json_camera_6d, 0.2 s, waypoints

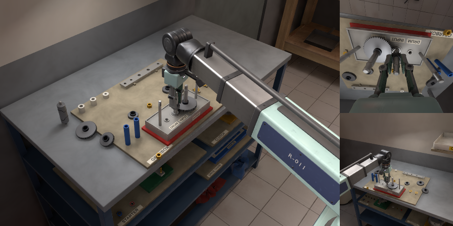R 20 -40 1130, -1 75 66, -53 55 -64, 22. Base. Camera 826, 1 -75 -66
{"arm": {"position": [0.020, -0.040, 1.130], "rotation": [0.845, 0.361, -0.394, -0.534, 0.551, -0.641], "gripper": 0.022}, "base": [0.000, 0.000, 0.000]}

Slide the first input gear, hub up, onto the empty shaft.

{"arm": {"position": [0.019, -0.024, 1.145], "rotation": [0.845, 0.362, -0.393, -0.535, 0.551, -0.641], "gripper": 0.012}, "base": [0.000, 0.000, 0.000]}
